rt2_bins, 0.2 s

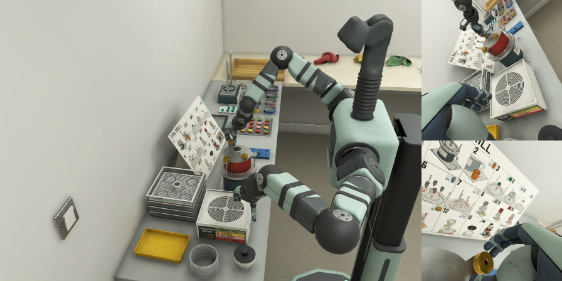R 523 -295 215, -1 -1 -100, 65 -76 0, 36, tips 12 15 104, 20 64 106, 5 63 105, -9 34 55. L 387 202 293, 0 0 -100, -50 87 0, 81, tips 13 11 103, 18 -89 104, 3 -90 105, -11 -90 102. Base. Camera 290 1048 1118, 20 -81 -55, -98 -20 -5

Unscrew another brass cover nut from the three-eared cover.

0 128 127 128 128 128 127 143 128 128 128 128 128 128 128 128 128 128 128 128 128 128 128 128 128 128 0 128 128 128 128 128 128 128 128 128 128 128 128 128 128 128
